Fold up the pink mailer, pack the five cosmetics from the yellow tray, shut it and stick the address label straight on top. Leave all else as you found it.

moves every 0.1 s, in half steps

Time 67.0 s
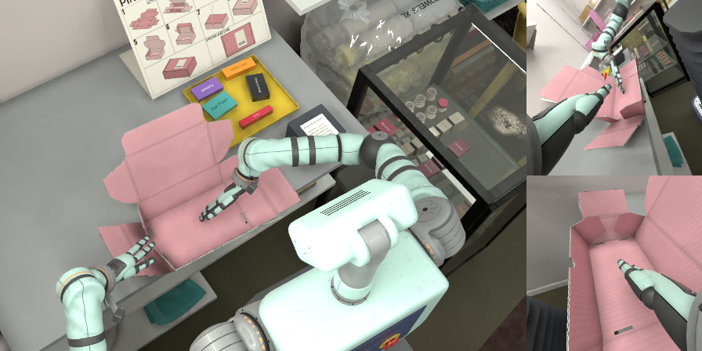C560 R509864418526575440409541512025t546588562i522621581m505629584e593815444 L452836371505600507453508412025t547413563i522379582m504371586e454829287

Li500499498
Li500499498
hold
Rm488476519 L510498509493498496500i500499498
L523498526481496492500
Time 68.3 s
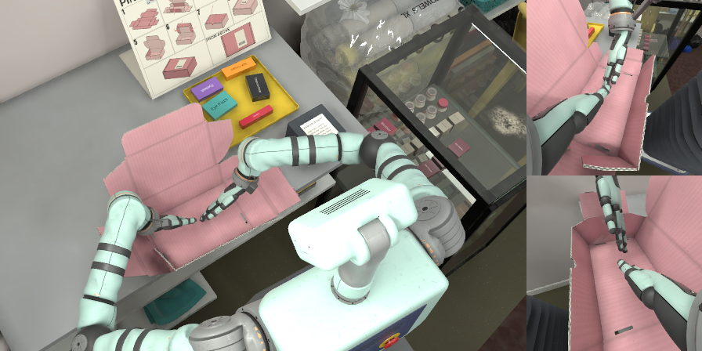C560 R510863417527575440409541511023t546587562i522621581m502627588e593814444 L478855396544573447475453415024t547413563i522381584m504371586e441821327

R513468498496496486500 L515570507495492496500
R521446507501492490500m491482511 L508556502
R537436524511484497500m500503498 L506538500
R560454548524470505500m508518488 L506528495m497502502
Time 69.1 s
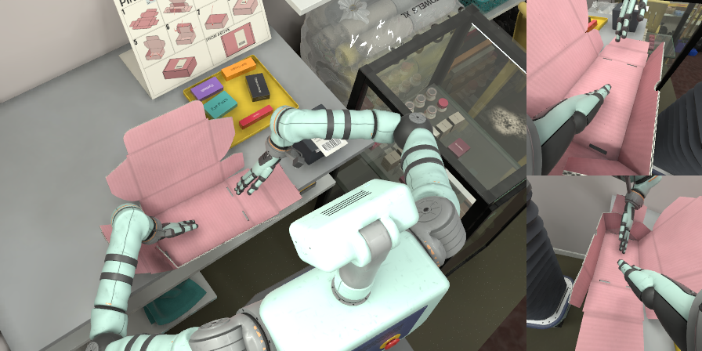C560 R534850440535592481407532483024t546587562i522621581m503627587e611803450 L479865397547574451477457413026t547413563i522381583m517367579e447828326

R575508596527452513500 Lm483506508
R570510599526452510500 Lm482506508
R560510590522458509500 Lm481507510
R544508566517470507500 Lm480509511
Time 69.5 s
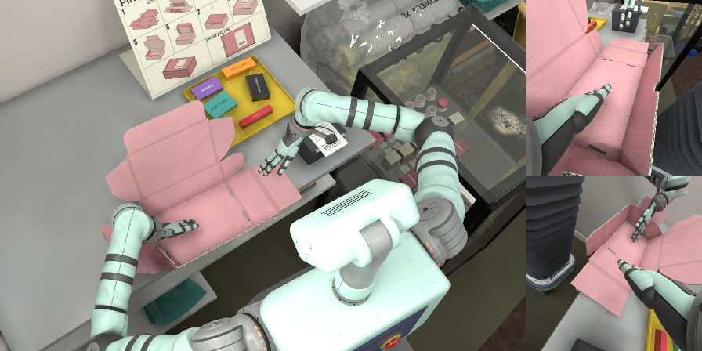C560 R548853460529595508414529459024t546588562i522621581m504628586e622802449 L480865397547574452477457413026t547413563i522381583m515367579e447829326

R527506540511482504500 Lm479509511
R512502516506492502500 Lm478510512
R503500503 L502512494487500502500m478511512
Lm477512512
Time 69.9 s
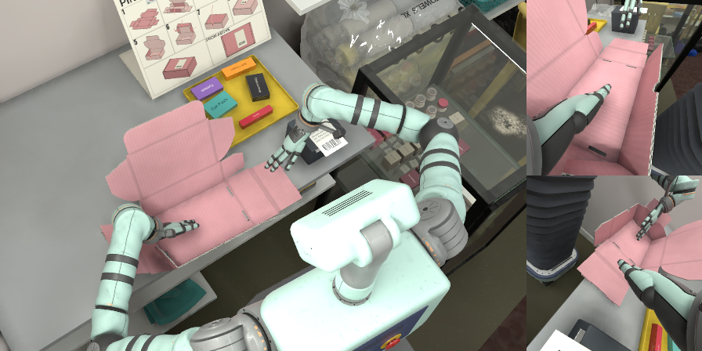C560 R550854464527596513416530455024t546588562i522621581m504628586e625803448 L480865397546575452477458412026t547413563i522381583m513367580e447829326

Lm476512512
Lm476513513
Lm475515513
R494498500 Lm475515513
Lm475516514
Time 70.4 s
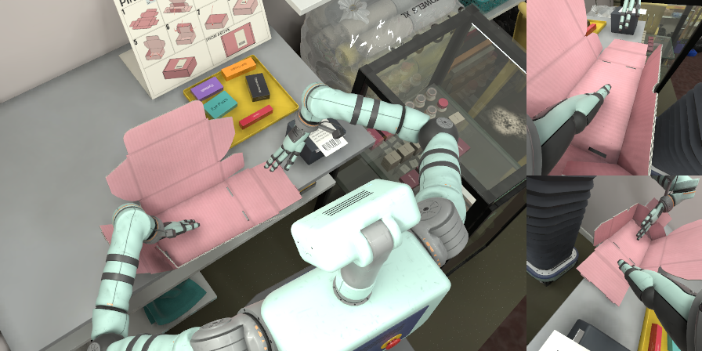C560 R550854464527596513416530455024t546588562i522621581m504628586e625803448 L480865398546575453476459412026t547413563i522381583m511368581e447829326

L498516493m474517514
hold
Li500499498m473518514
R498498499 Li500498497m472519515
Re495522494 Lm471520515
Re492546485 Lm471521515
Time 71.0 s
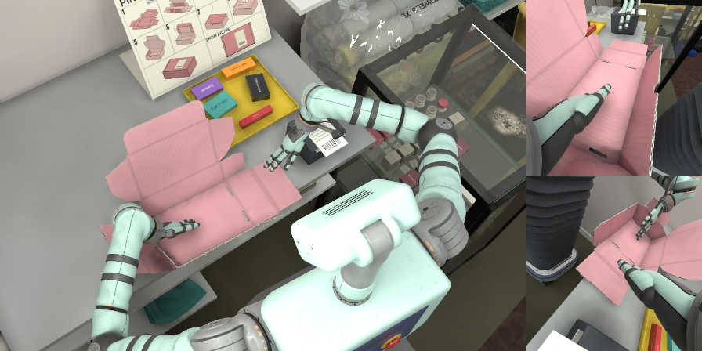C560 R550854464527596513416530455024t546588562i522621581m504628586e624805447 L480865398546575453476460412026t547413563i522381583m511368582e447829326

Re486558479 Lm472522516
Re480560475
Re477560472 Lm472523516
Re479546479 Lm472523516
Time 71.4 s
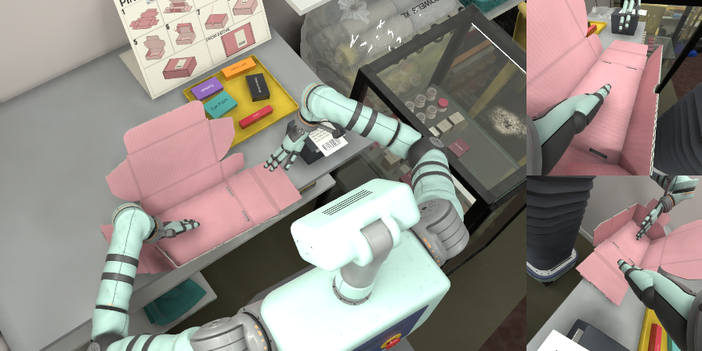C560 R550854464526596513416529455024t546588562i522621581m504628586e621818442 L480865398546575453476460412025t547413563i522381583m510369583e447829325

Lm472524517
hold
Li501498497
Lm473525517
R496498499 Lm473525518
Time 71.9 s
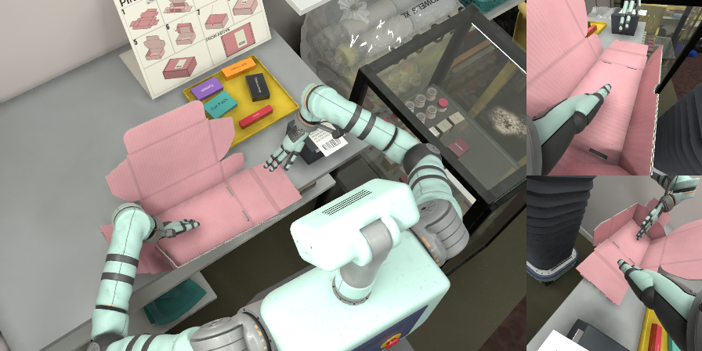C560 R550854464527596513416530455024t546588562i522621581m504628586e620820441 L480865398546575453476460412025t547413563i522381583m510369583e447829325

R483502516 Lm473526518
R465508537
R448512559 Lm473527519
R434514572 Lm474528519
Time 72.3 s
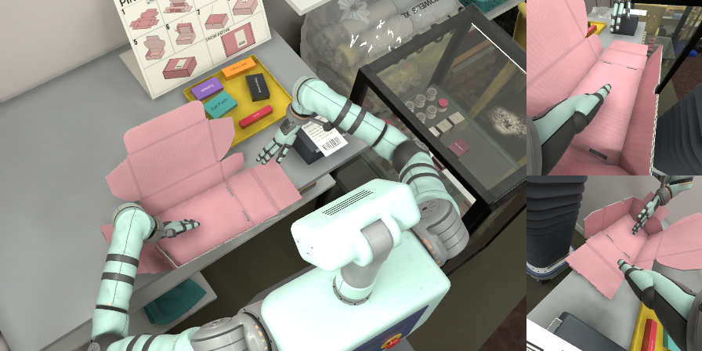C560 R543856472527596512416529455024t546587562i522621581m504628586e610819443 L480865398546575453476460412025t547413563i523381583m510369583e447829326

R430516577
R429516572 Lm474528519
R433512534504498499500 Lm474529519
R438506485
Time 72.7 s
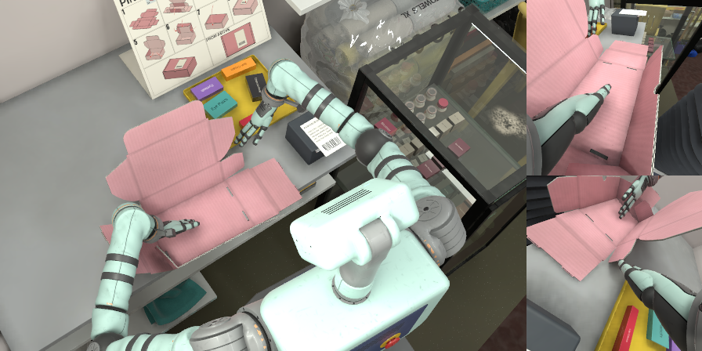C560 R530860485527596511416529455024t546587562i522621581m504628586e588812444 L480865398546575453476460411025t547413563i523381583m510370584e447829325

R468504455504500501500 Lm474529519
R506502441
R533494433500506500500e567546487 Lm474530520
R543484429500510500500
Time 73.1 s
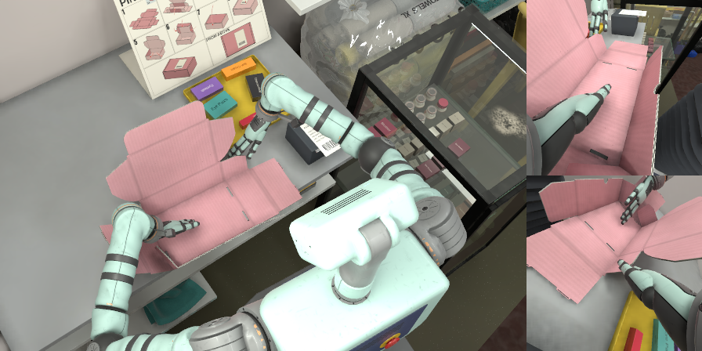C560 R528860474527595513415530456024t546587562i522621581m504628586e594819442 L480865398546575454476460411025t547413563i523381583m510370584e447829325

R530480423500514500500
R511480418498516499500i501500500 Lm475531520
R490486417496516499500i502500500
R472496420496518499500
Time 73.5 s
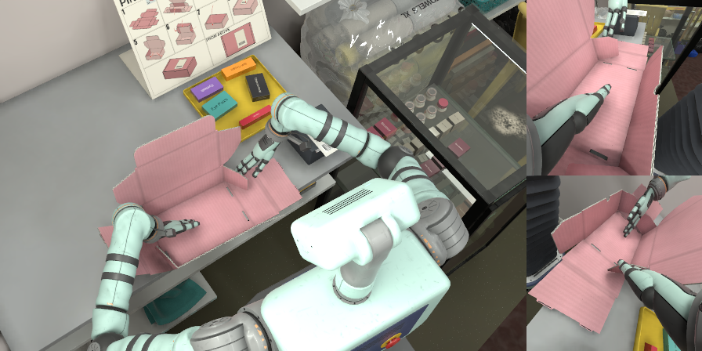C560 R531857457528595510411530467024t546587562i521620582m504628586e605824440 L480864398546575454476460411025t547413563i523381583m510370584e447829325

R461508429498516499500
R458520439498514499500e471526478
R461520458498512499500m501502498
R465514477500508500500i499500500 Lm475532520
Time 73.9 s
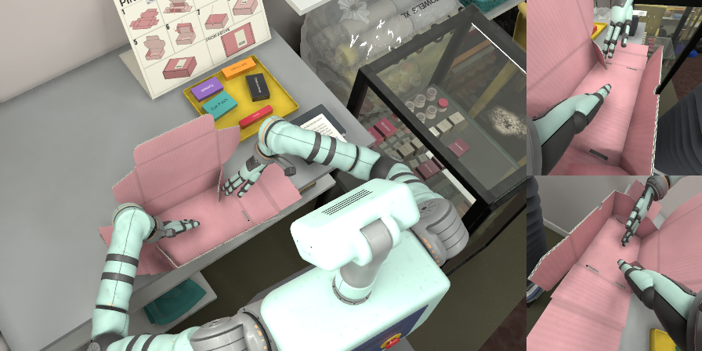C560 R523860444530595506407530477024t546587562i523620582m504628587e600828436 L480865398546575454476460411025t547413563i523381583m510370584e447829326

R474508488500506500500m500502498
Rm500500499
R510488507500496500500m500499500
R533472521500490500500
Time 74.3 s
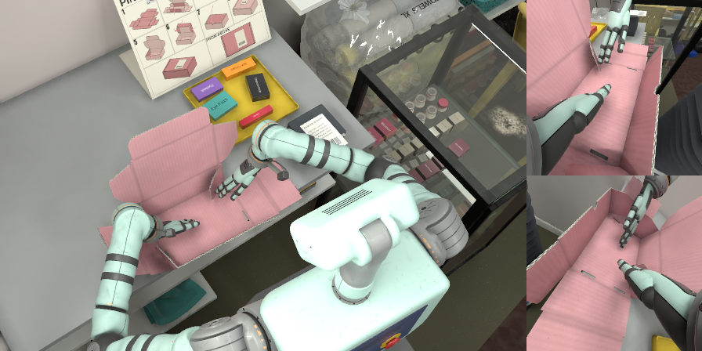C560 R521861443530595506407531479024t546587562i522620582m504628587e598828436 L480865399546575454476460411025t547413563i523381583m510370585e447829326

R560464537496488499500m499502497
R583464549492488493500m499501498
R599466537474504482500m499501499e562456530
R608468517456524467500e559444531
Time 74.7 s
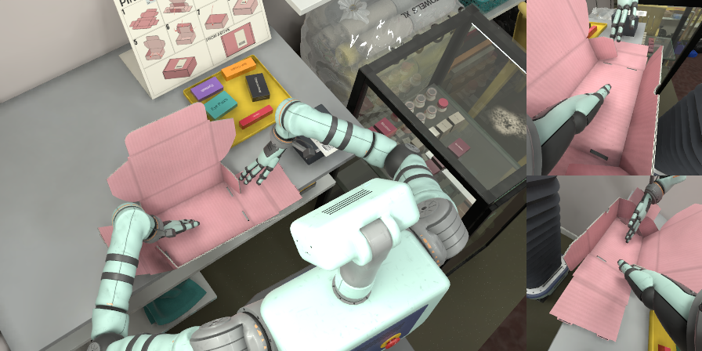C560 R538854451535594498410533471024t546587562i522620582m503629585e610821442 L480864399546575454476460411025t547413563i523381583m510371585e447829325

R602478494452530464500m500500501
R592490472461526469500
R576506444475518480500
R559518424e565512474
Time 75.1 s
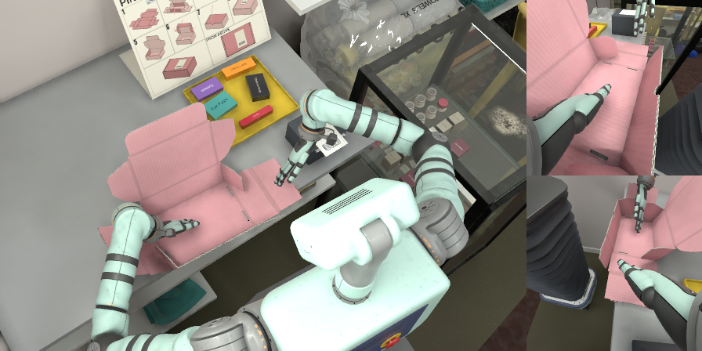C560 R559852445550580466413544477024t546587562i522620582m503629586e625813444 L480864399546576454476460411024t547413563i523381583m510371585e447829325

R535516442
R510506474
hold
R496498499
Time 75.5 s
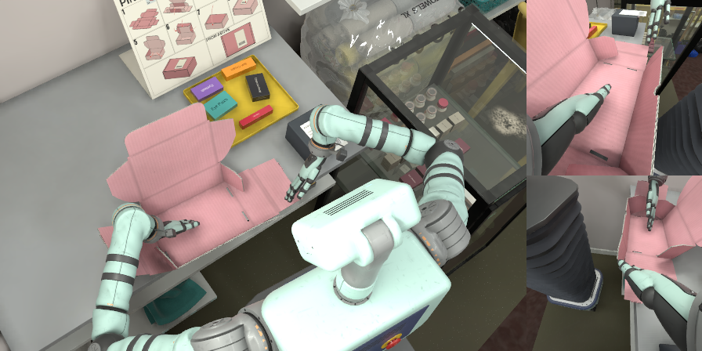C560 R564854437550579465414545477024t546587562i522620582m503629586e631815440 L480864398546576454477460411024t547413563i523381583m509371586e447829325

Lm475531518
R510504482
R529518446
R532524424 Lm475529517
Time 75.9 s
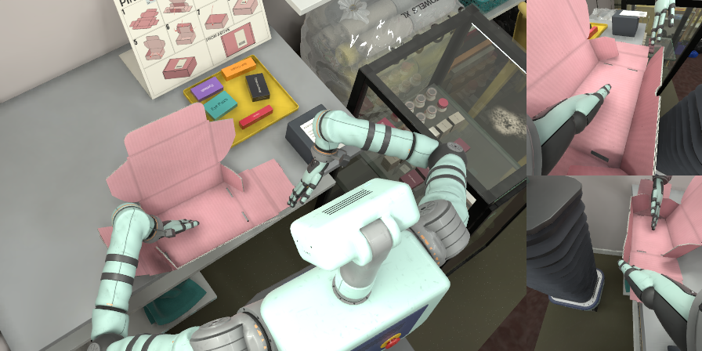C560 R567856432550579465414545477024t546587562i522620582m503629586e635816438 L480864399547576454477461411023t547413563i523381583m509373587e447829325

R509518425e518526474
R475508444e482528490
R440496471e446520513 Lm475529517
R428484503e431504527 Lm475528517
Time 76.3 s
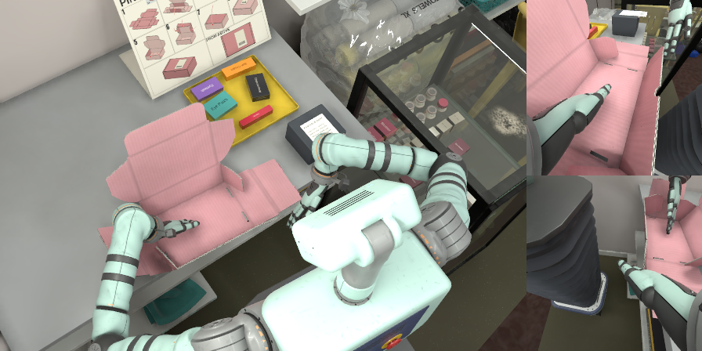C560 R563859420551579465414545477024t546587562i522620582m503629586e632821436 L480864398546576454477461411024t547413563i523381583m508372587e447829325

R439474540e441488530
R447472557e445480529
R439474548e437480527 Lm473528516
R428478530m500501499e429488520 Lm475528516
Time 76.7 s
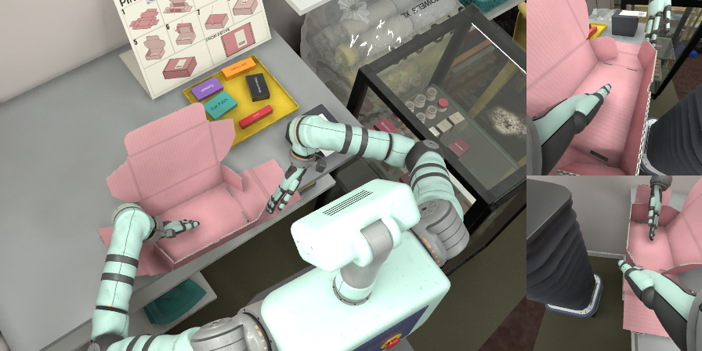C560 R550854430551578464414545477024t546587562i522620582m504628587e618818443 L480864398546576454477461411024t547413563i523381583m508372586e447829325

R420488507e424498510
R421504490m500502498e427508498 Lm475527516
R431518479e436516489
R446522471e452520485 Li500499498
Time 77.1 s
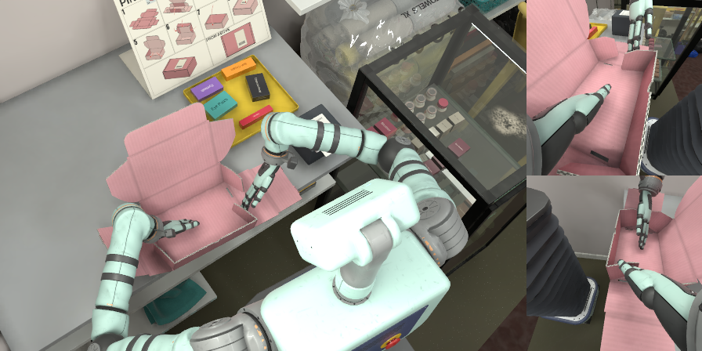C560 R534854429551578464414546477024t546587562i522619583m504629585e602819443 L480864399546576454476461411024t547413563i523381583m509372587e447829325

R465518470i501502498m500499500e471520487 Li500498497
R480510475
R492504485
R504494501500500500500i501501499 Lm474526516
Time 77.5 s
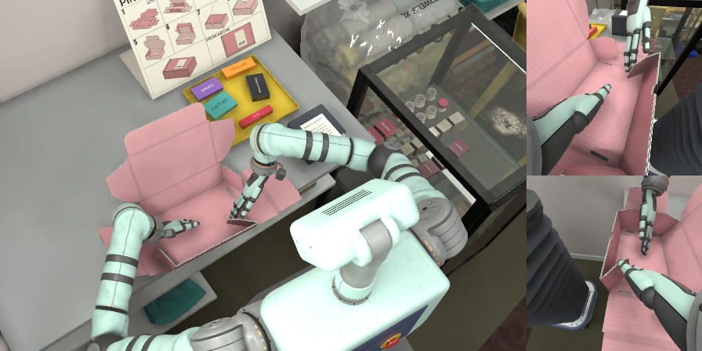C560 R529857425551579465414545477024t546587562i522621581m504628585e598822441 L480864398546576454476461411024t547413563i522381583m509372586e447829325

R524476524
R548466540501502503500i501500500
R574474544505504506500i501500500m500500501 Lm472526516
R594498529515510513500i500499501e612512482
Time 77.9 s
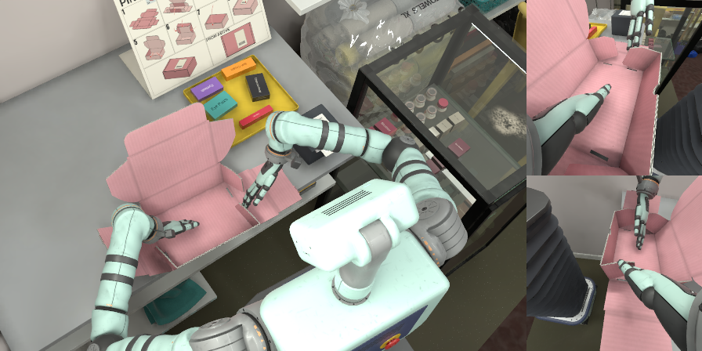C560 R539852432548581465412543480025t546587562i523621580m504629585e609818444 L480864398547576454476461411024t547413563i522381583m509372586e447829325

R602530496527522527500e648552435
R606552470538532539500e670572383
R605560457541534542500e671570333
R599560457540534540500m500500499e649554295 Lm474525516
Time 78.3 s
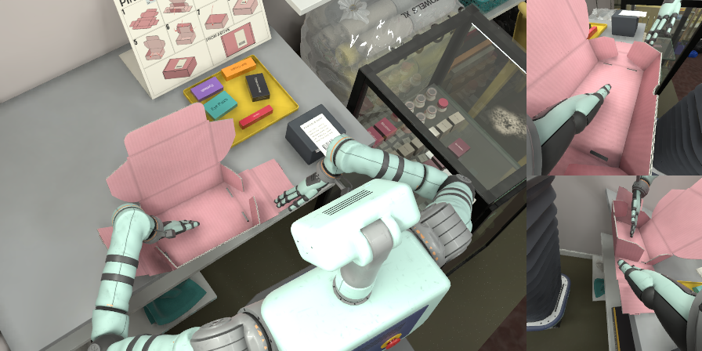C560 R561863428518597481402519508024t546587562i522621581m504628586e645831420 L480864398546576454477461411024t547413563i522381583m508372586e447829325

R587562464536530534500e612532281
R566562476528522523500 Lm474525516
R533556494516510509500 Lm474525515
R510544503506502500500 Lm474526516
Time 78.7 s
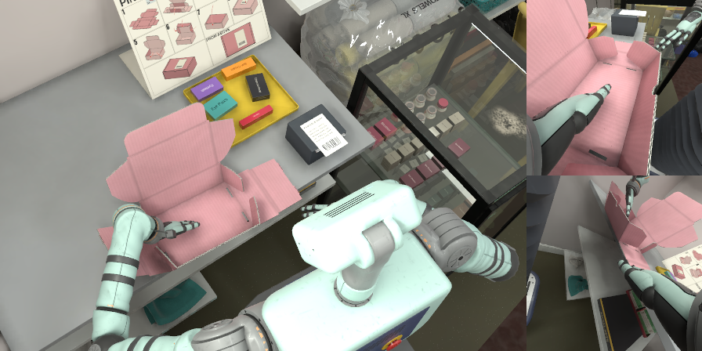C560 R575876424497600499403497525024t546587562i522621581m504628585e661835384 L480864398546576454477460411025t547413563i522381583m508370585e447829325

R501522504
Rm500500501 Lm474526516
hold
hold
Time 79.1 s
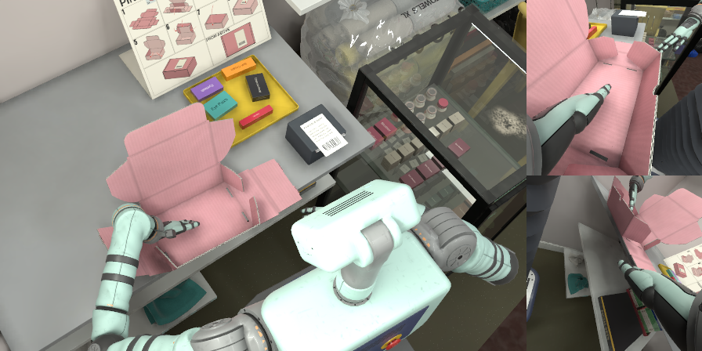C560 R576879424498600500403498525024t546587562i522621581m504629586e661835383 L480864398546576454476461411024t547413563i522381583m508371586e447829325

R486498510500498500500
R476500524499494502500
R471498533499490502500
R468494536501488503500m500500499
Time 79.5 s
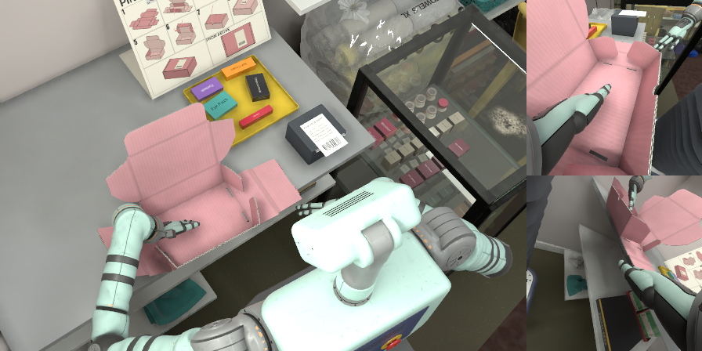C560 R572879429497600500402497521024t546587562i522621581m504628586e658836389 L480864398546576454476461411024t547413563i522381583m508371586e447829325

R473480527
R479460514500496500500e491498531
R476436509499496502500m498502498e492490539
R469418505501494504500m497502498e492484552
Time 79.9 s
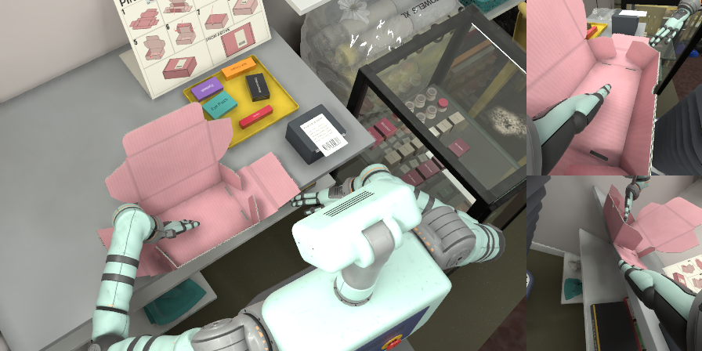C560 R567871433495600500401495516023t546587562i522621581m507625589e656835398 L480864398546576454477461411025t547413563i522381583m506371585e447829325

R455412497501492504500m496503497e480486563 Lm475527516
R441414488499492504500e464492568
R427424478499494504500m495505495e445500569
R418438466499494504500m497504496e429510562
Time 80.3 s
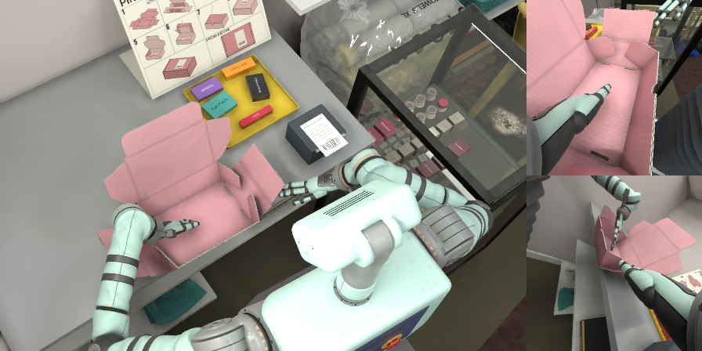C560 R555853430492600501401492510023t546587562i522621581m502627588e648834413 L480864398546576455477461411024t547413563i522381583m506371585e447829325

R410458460499494504500m499504496e416520549 Lm475527516
R411474458498494506500m500504495e412524534
R434486469499494504500m501504495e436520516
R462492486e467510506
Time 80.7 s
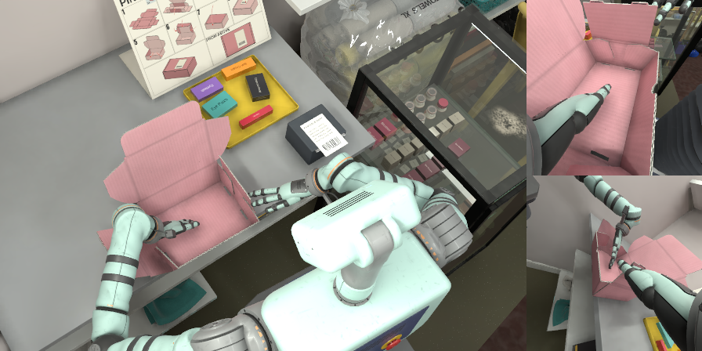C560 R540848422490600500401490505023t546587562i526619583m499628586e631838421 L480864398546576455477461411024t547413563i522381583m506371585e447829325

R491490501e494500505 Lm475528517
R509484513499504502500i496503497 L499518489
R519468527493512502500i495504496m503503496 L499508489
R519454533483524501500m504503497 L499492489
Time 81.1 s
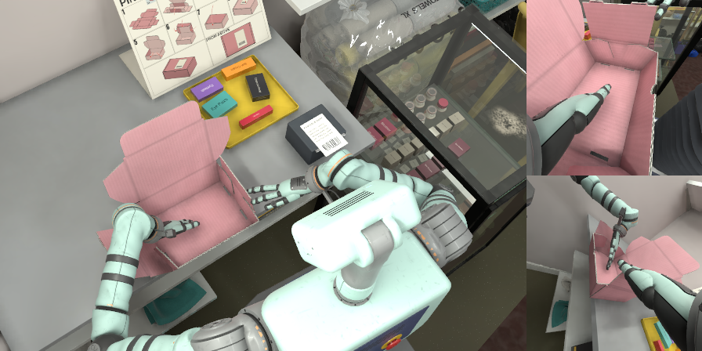C560 R540844424490599498401490508024t546587562i528618584m499630584e632836423 L480863398546576454477460411024t547413563i522381583m502371585e447829325

R496446526464540501500i493504495m504502498 L495460490482500503500e478468518
R468446515450552507500i493503496m505500500 L488428486487504502500e467452513
R451466516443554522500i498500499m502498503 L468408473503512505500m505503503e459442491
R443486522443552537500i501499501m501497503 L450402457518518510500m512481489e459440462
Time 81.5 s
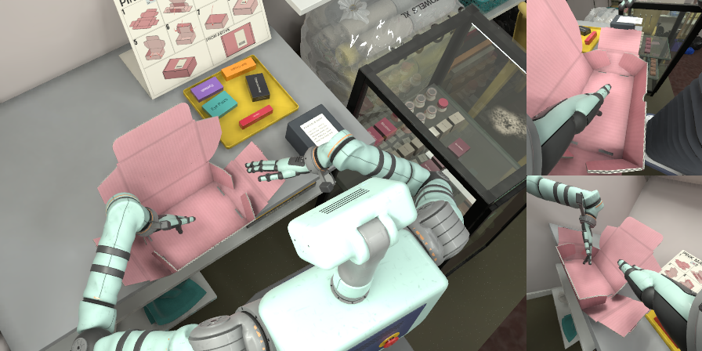C560 R533834428477593470411492544026t546587562i520621580m505631583e628834427 L476850395542577451474459413012t547413563i522381583m487396602e440820325

R442498526445548544500m499498503 L441404448527522513500m514478486e467446446
R444504527447548544500m499498502 L430414449536522513500m512483488e481460433
R449506524452544540500 L412454458551516512500m507491492e511510416
R456506520462536534500 L396492466568510511500m504496496e549566408
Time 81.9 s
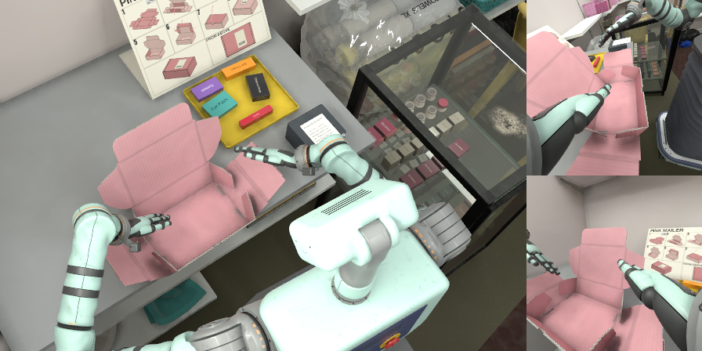C560 R519833433439563452434493575024t546587562i522620581m504629586e619847411 L460834386528592472465483408023t547413563i522380583m501373588e437815309

R473506513479522521500 L384516468579504510500e580600424
R492502504 L382526470581500508500i500499498e593604456
R502500501 L399530473570498509500e581584488
R504500501500502500500 L425526479554498508500e556556507
